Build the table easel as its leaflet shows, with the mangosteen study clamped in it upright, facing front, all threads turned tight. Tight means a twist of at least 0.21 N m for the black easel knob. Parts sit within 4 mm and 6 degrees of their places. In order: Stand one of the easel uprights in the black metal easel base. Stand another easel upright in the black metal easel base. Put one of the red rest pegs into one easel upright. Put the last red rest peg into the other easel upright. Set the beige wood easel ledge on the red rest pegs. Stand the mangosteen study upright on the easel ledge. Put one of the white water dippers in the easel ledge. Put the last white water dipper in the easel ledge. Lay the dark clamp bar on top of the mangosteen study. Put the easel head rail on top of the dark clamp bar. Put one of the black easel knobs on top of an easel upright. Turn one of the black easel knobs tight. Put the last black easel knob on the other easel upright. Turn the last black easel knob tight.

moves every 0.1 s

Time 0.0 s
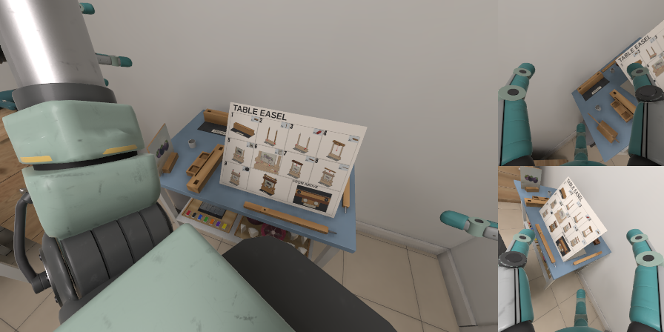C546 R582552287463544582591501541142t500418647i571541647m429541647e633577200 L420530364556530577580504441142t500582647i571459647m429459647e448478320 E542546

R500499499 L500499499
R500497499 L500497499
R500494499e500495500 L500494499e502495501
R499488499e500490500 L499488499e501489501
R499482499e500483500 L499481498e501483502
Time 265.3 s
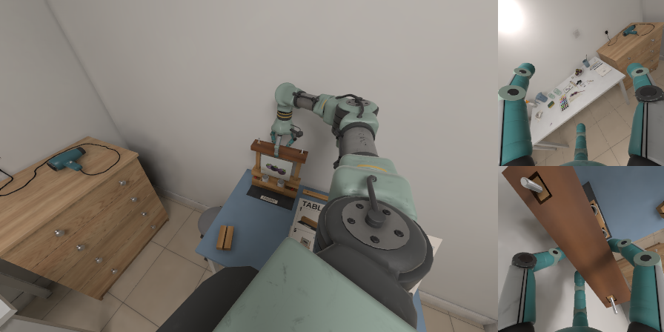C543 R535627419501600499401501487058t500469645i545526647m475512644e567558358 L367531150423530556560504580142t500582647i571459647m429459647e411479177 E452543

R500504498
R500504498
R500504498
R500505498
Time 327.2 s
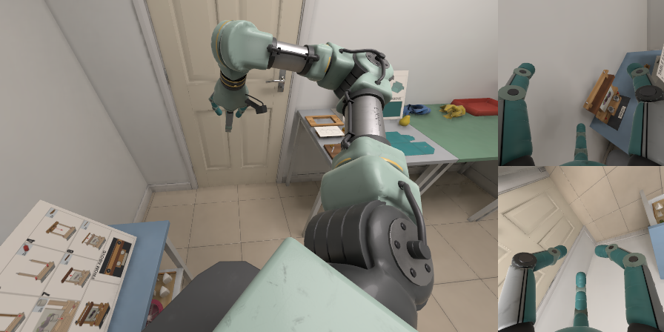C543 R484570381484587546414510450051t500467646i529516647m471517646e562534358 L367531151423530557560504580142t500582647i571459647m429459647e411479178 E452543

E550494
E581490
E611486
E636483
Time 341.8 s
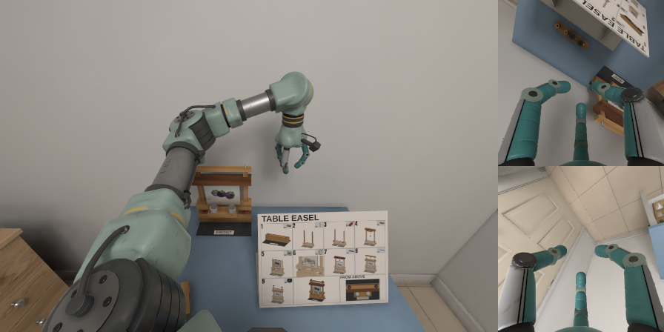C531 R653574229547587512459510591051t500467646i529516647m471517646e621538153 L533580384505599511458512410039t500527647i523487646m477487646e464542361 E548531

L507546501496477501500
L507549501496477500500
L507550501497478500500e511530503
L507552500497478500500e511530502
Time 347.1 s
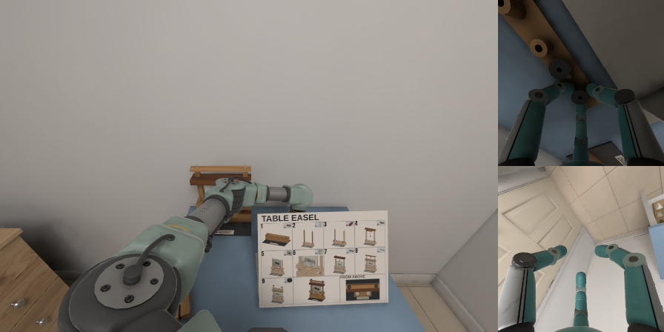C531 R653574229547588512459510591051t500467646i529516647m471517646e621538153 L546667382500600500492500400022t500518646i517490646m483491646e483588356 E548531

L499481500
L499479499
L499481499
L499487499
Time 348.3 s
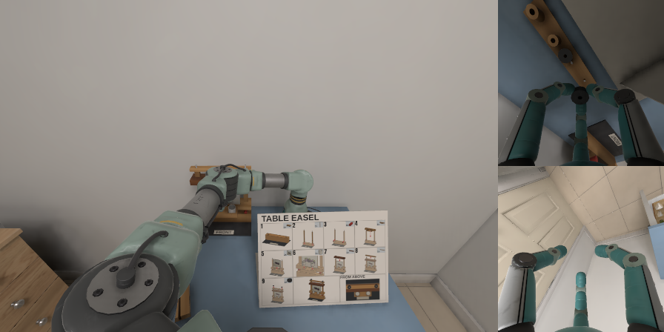C531 R653574229547588512459510591051t500467646i529516647m471517646e621538153 L544650382500600500492500400022t500518646i517490646m483491646e478580359 E548531

L481443505
L478441506500499500500
L474441507500499500500
L470443508
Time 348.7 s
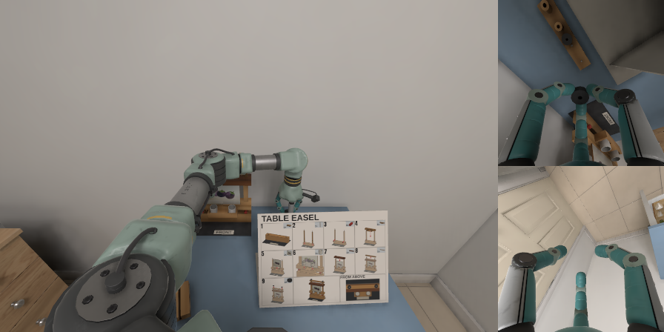C531 R653574229547587512459510591051t500467646i529516647m471517646e621538153 L537631385501600501494501400022t500518646i517490646m483491646e470569362 E548531

L467444509500499500500i490506495m510504495
L463447510500499501500
L460450511
L457453512500499501500
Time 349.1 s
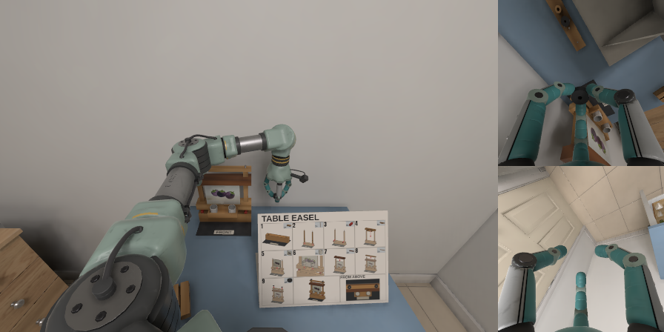C531 R653574229547587512459510591051t500467646i529516647m471517646e621538153 L524613388500600501495501400022t500518646i517490646m484490646e460559362 E548531

L455456512500499500500
L452460513500498500500
L450463514
L448467515
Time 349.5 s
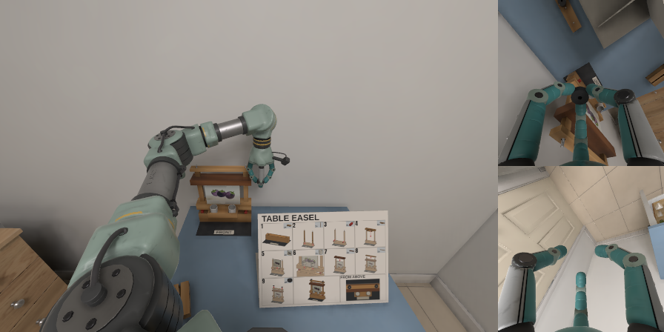C531 R653574229547587512459510591051t500467646i529516647m471517646e621538153 L508600393501600501497501400022t500518646i517490646m484490646e447553360 E548531

L446469515500499500500
L444472516
L442475516500498501500
L442478516
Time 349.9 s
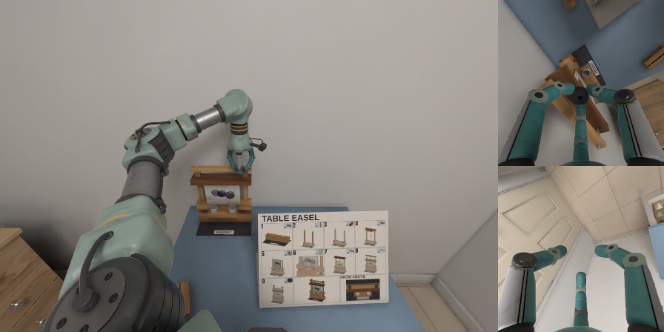C531 R653574229547587512459510591051t500467646i529516647m471517646e621538153 L489591399500600501498501400022t500518646i517490646m484490646e436550357 E548531

L442481516501498501500
L442484516
L442486516501499500500
L442489516500498500500
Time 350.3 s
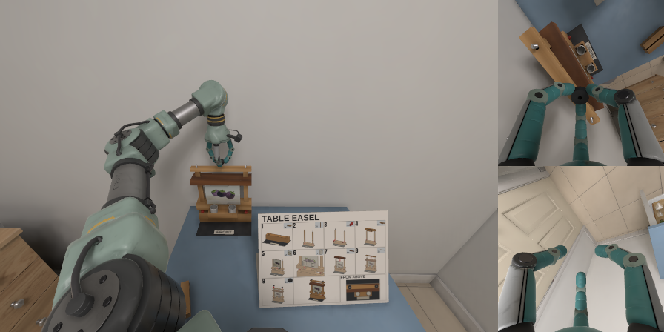C531 R653574229547587512459510591051t500467646i529516647m471517646e622538153 L469586404500600502500502400022t500518646i517490646m484490646e427550353 E548531

L442491516
L445495515501498501500
L450498513501498501500
L461503510
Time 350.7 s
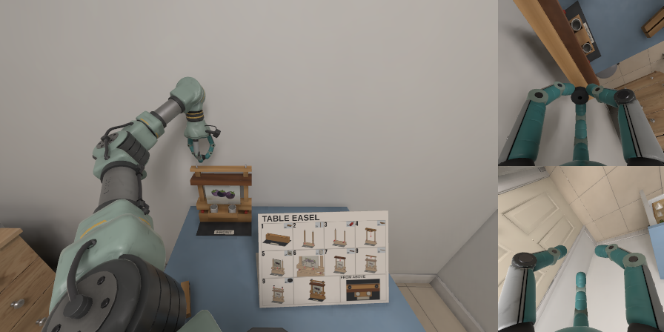C531 R653574229547587512459510591051t500467646i529516647m471517646e622538153 L451584410500600502502502400022t500518646i517490646m484490646e422551350 E548531

L473507506
L486509502501499500500
L494508500
L499505499i489506495m509506496
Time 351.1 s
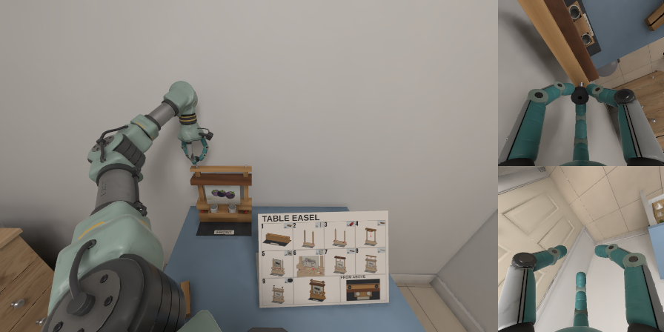C531 R653574229547587511459510591051t500467646i529516647m471517646e622538153 L446588411500600503503503400022t500518646i517490646m484490646e420552349 E548531

hold
L500499498
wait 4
L501498498
hold
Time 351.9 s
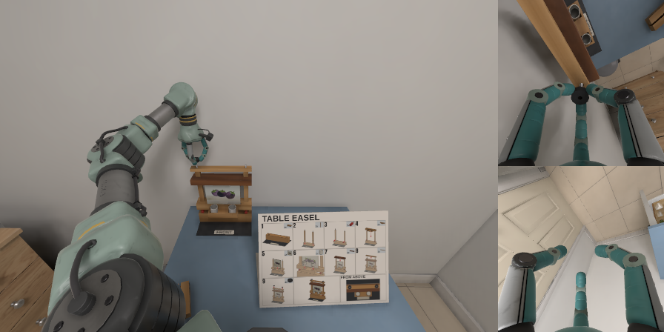C531 R653574229547587511459510591051t500467646i529516647m471517646e622538153 L446588411500600503503503400022t500518646i516490646m483491646e419553348 E548531

hold
hold
L500498498m511505495
L501499497
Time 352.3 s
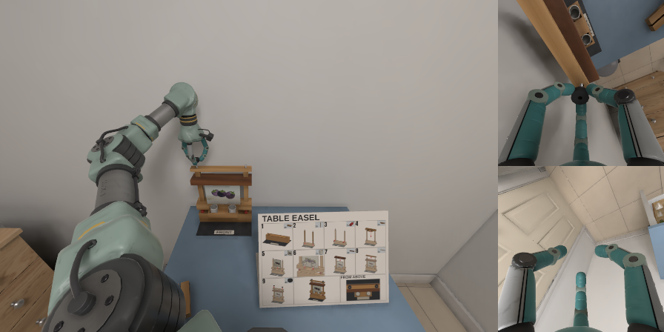C531 R653574229547587511459510591051t500467646i529516647m471517646e622538153 L446588411500600503503503400022t500518646i517490646m483490646e419553348 E548531

L502500496501500501500
L502501496
L501501496
L500501498
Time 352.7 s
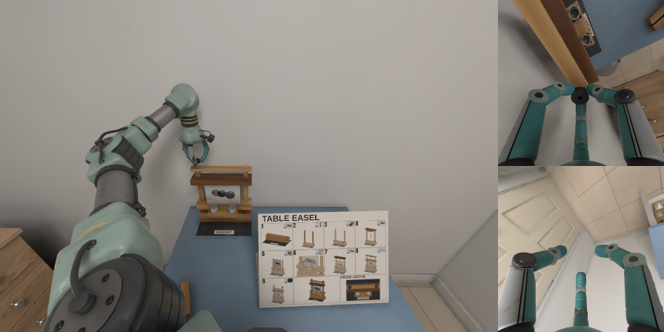C531 R653574229547587511459510591051t500467646i529516647m471517646e622538153 L447589410499600504503504400022t500518646i517490646m483490646e419553348 E548531

L499502499
L498502499
L498502499
L498501499
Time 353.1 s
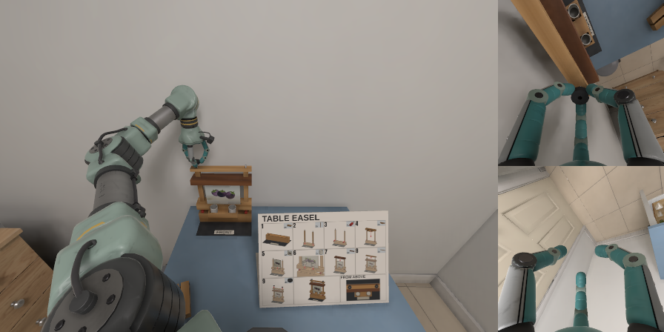C531 R653574229547587511459510591051t500467646i529516647m471517646e622538153 L446590410499600504503504400022t500518646i517490646m483490646e418553348 E548531

L499501499
L498500499
L499501499
L499502499
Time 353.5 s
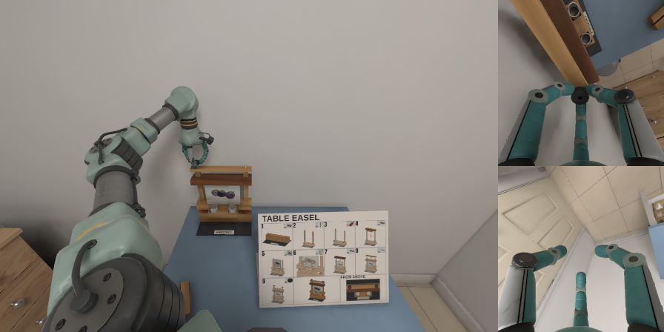C531 R653574229547587511459510591051t500467646i529516647m471517646e622538153 L446591411499600503503504400022t500518646i517490646m483490646e418554348 E548531

L500503499
L500504498
L501504498
L500503498
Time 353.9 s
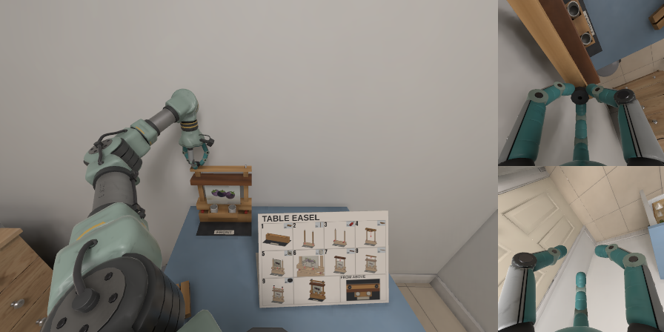C531 R653574229547587511459510591051t500467646i529516647m471517646e622538153 L446593411499600504503504400022t500518646i517490646m483490646e418554347 E548531

hold
hold
hold
L500499499500522501500
L500499499500544502500
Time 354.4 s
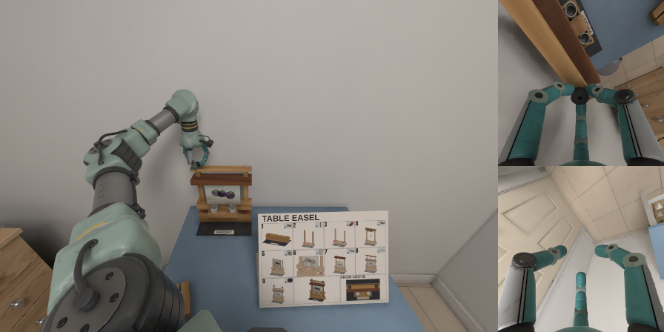C531 R653574229547587512459510591051t500467646i529516647m471517646e622538154 L446593411499600504491503400022t500518646i516489646m483491646e417554348 E548531

L500499499500561502500
L500499499500566502500
L500499498500567502500
L500499498500567503500
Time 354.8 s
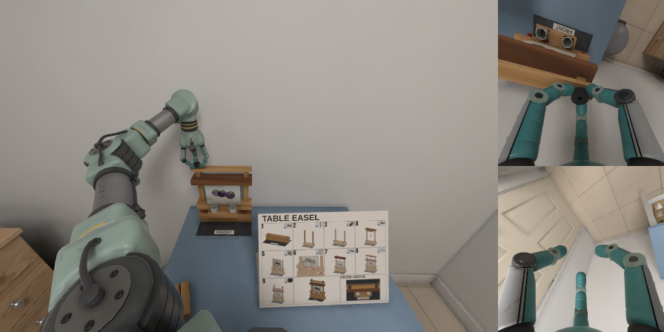C531 R653574229547587512459510591051t500467646i529516647m471517646e622538154 L446593411500600504425502434022t500518646i516489646m483491646e418555348 E548531

L500499498500567503500i491508495m512503495
L500499499499567503500
L501499499499567503500
L501499498499567503500
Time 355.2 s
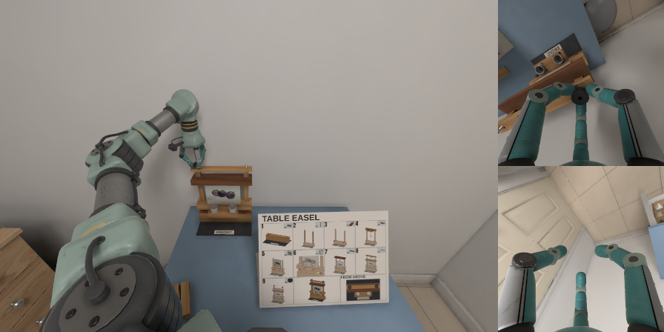C531 R653574229547587511459510591051t500467646i529516647m471517646e622538153 L446593411499600503400499507022t500518646i516490646m483490646e418555348 E548531

L501499498500567502500
L500499498500568502500
L500498498500568502500
L500498498500568503500
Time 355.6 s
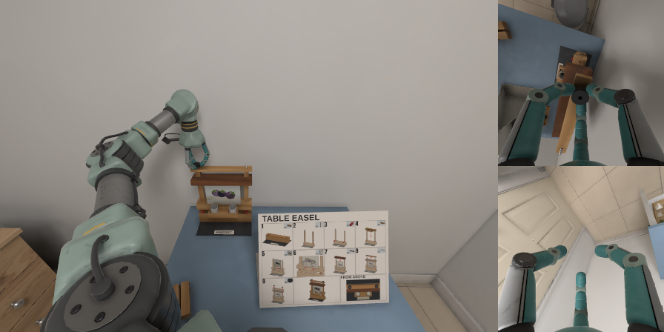C531 R653574229547587511459510591051t500467646i529516647m471517646e622538153 L446593411499600504435497576022t500518646i516490646m483491646e418556348 E548531

L500499498500567503500
L500499497500567503500
L500499497500567503500e502499501
L499498497499564502500
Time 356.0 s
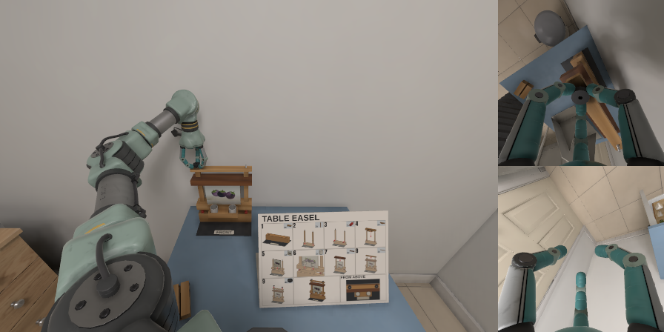C531 R653574229547587511459510591051t500467646i529516647m471517646e622538153 L446594411499600504509496600022t500518646i517491646m483491646e418556348 E548531

L499498498499545502500
L499499498500524501500
hold
hold
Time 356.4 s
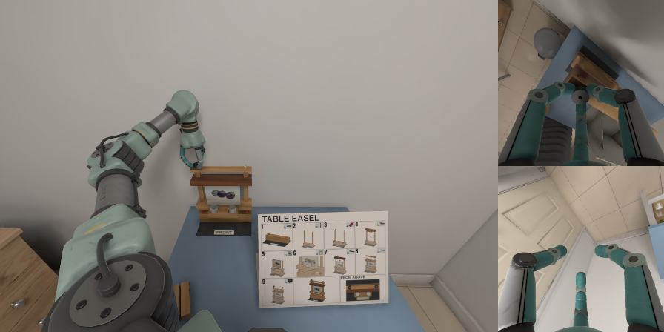C531 R653574229547587511459510591051t500467646i529516647m471517646e622538153 L446594411499600504538497592022t500518646i517491646m484491646e418556348 E548531

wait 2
Lt500495498i495503498m505502498
Lt500501500i499500500m500501500
Lt500502500i501499500m499499500
Lt500502500i502499500m498498500
Lt500503500i503498500m497497500
hold
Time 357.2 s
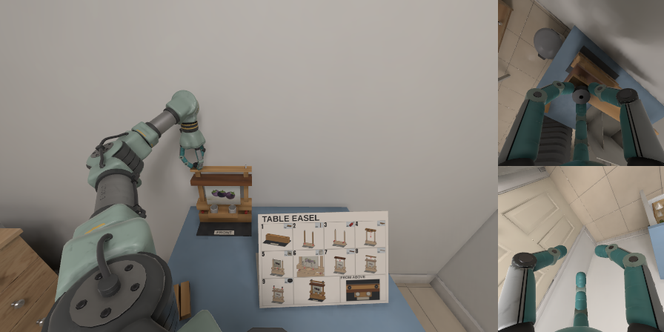C531 R653574229547587512459510591051t500467646i529516647m471517646e622538153 L446594411499600504538497592028t500522647i519490646m482489646e418556348 E548531

Li501499500m499499500
hold
L499498500499500500500
L498497502498500499500
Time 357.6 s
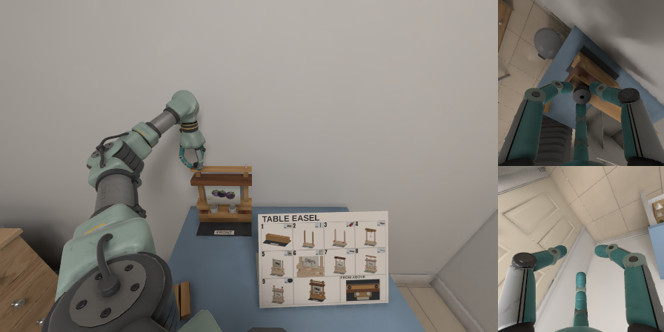C531 R653574229547587512459510591051t500467646i529516647m471517646e622538153 L446594411499600503538497592031t500524647i520489646m480488646e418556348 E548531

L498497503498488499500
L499497502499466498500t500501500
L499498500499446499500i500499500m499500500
L500498499500435499500
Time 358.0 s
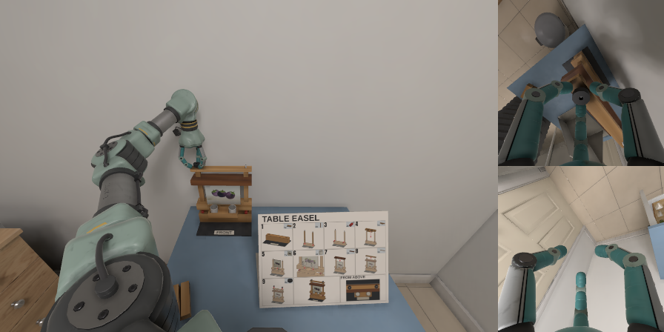C531 R653574229547587511459510591051t500467646i529516647m471517646e622538153 L446594412500600501498499600032t500524647i520489646m480488646e420556349 E548531

L500498499500431499500
L500498498500430499500
L500498498500430499500i501500500
L500499498500430499500
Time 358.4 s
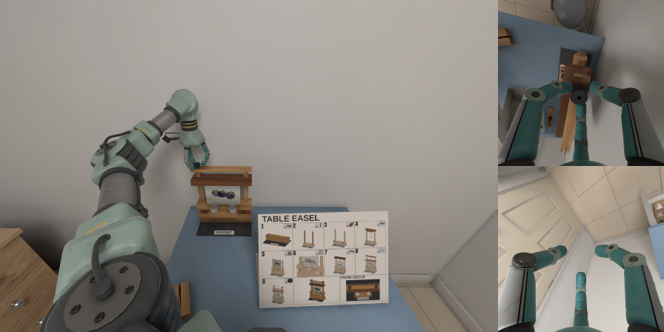C531 R653574229547587511459510591051t500467646i529516647m471517646e622538153 L446593412500600501426499567032t500524647i521488646m479488646e420556349 E548531

L500499499500431499500m500499501
L499498499500431499500
L499498499500430499500
L500498498500430499500
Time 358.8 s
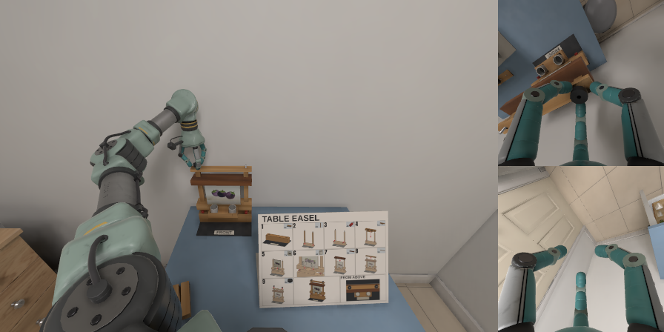C531 R653574229547587511459510591051t500467646i529516647m471517646e622538153 L446594412500600501400500491033t500524647i521488646m479487647e420555349 E548531

L500498498500430499500
L500498498500431499500
L500498499500431499500
Re500500502 L500498499500430499500e501495500
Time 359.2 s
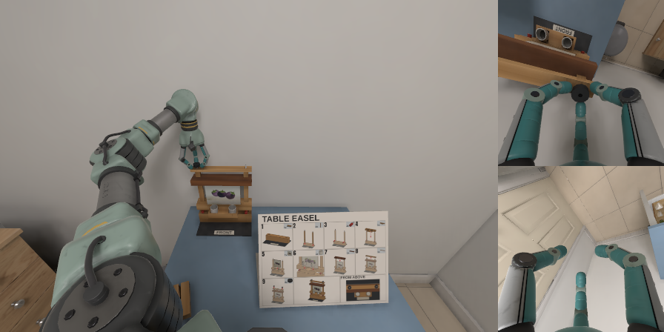C531 R653574229547587511459510591051t500467646i529516647m471517646e622538153 L446593412500600501438501421033t500524647i521488646m479487647e420555349 E548531

L500499499500430499500
L500498498500430499500
L499498498500430499500
L500498498500430499500
